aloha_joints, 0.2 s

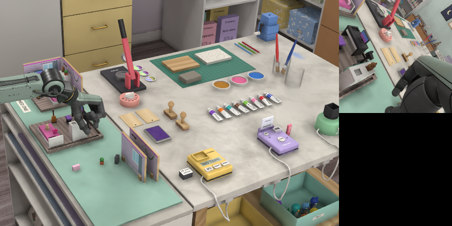R joints -5 -3 95 13 -51 -41, 565 78 877, 19 -17 -97, 80 59 5, 12, tips 19 34 149, 21 79 150, 8 53 89, -13 49 80. Torso joints 821. Camera 251 -1519 1951, 30 79 -53, 95 -32 5
[-0.082, -0.059, 1.652, 0.219, -0.883, -0.710, 0.11, 0.019, 0.034, 0.149, 0.021, 0.079, 0.150, 0.008, 0.053, 0.089, -0.013, 0.049, 0.080, 0.821]

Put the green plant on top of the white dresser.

[0.017, -0.028, 1.589, 0.419, -0.934, -1.031, 0.11, 0.019, 0.034, 0.149, 0.021, 0.078, 0.150, 0.007, 0.053, 0.089, -0.013, 0.049, 0.080, 0.821]
